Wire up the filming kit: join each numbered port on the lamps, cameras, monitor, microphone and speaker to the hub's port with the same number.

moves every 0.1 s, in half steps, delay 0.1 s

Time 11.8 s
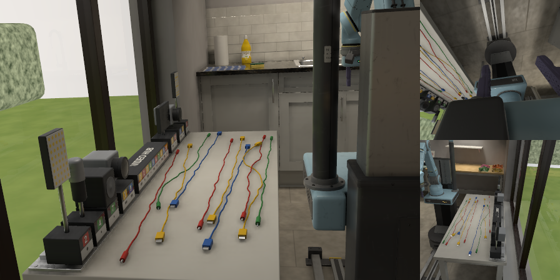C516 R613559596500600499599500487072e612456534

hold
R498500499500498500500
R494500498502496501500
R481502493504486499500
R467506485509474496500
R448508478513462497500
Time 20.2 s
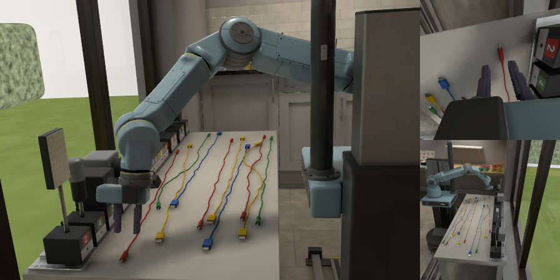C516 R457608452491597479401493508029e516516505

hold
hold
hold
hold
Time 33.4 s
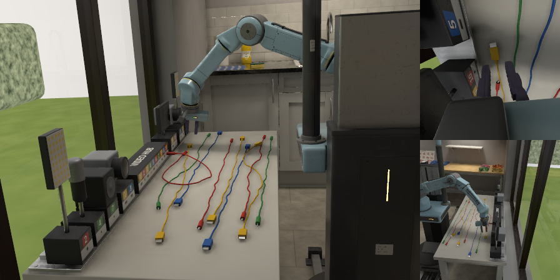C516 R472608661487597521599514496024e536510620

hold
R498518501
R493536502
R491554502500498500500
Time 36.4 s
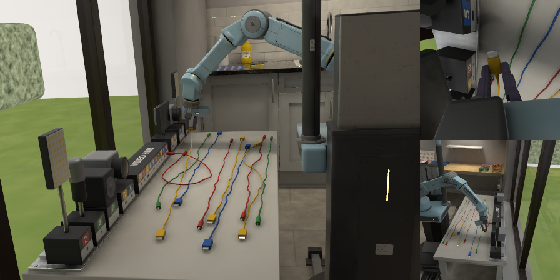C516 R473601661481597515593513534018e544503629

R499482473501432498500
R495496451502430499500
R489502425502430499500
R485504401501430498500
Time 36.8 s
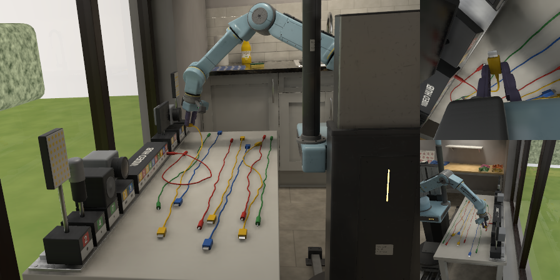C516 R472599650477597504563512577018e548501633

R483504386501432498500
R483504377501436498500
R484504376500450500500e481502470
R485504378500466500500e478500457
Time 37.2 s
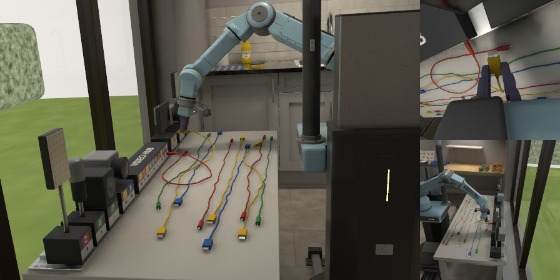C516 R468600624478597494521511597018e545501628

R485504378500482500500e474496441
R486504376e472492428
R486502376e471494422
R486502376e474498419
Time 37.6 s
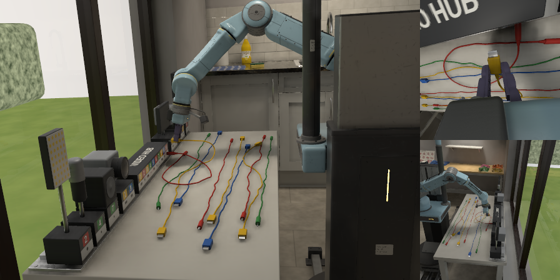C516 R465601597478597492514511598018e539500613

R487504378e476502419
R486504374e479506418
R485506378
R485512380
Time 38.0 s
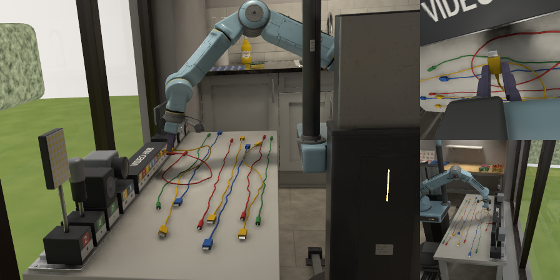C516 R462602570478597493514511598018e534502595

R482524383
R480532389
R479536407
R481536433e483550456
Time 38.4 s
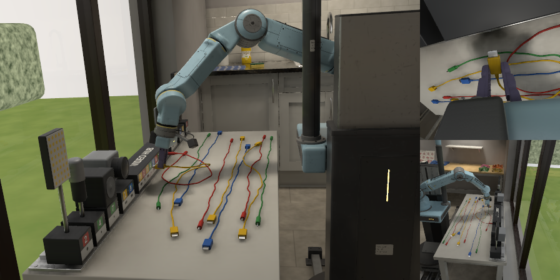C516 R457608546479597493514510598018e529511578

R482536460e482550483
R484534481499500502500e487540494
R489526493e490528497
R492514498
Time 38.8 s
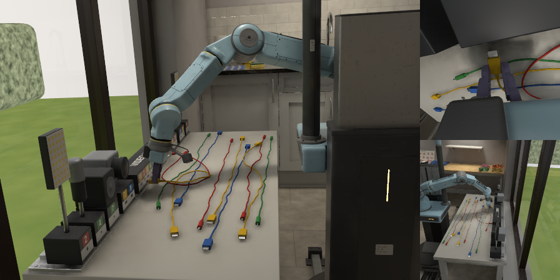C516 R454615540478597493514511599018e526520575

R497506503
R499502502
hold
hold
hold
